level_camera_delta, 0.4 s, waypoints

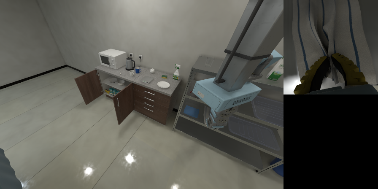R 1051 1306 964, 30 80 52, 86 0 -51, 6. Base. Camera 1816, 0 62 78, 100 0 0

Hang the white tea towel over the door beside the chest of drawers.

R498502497500500500494 B501500501
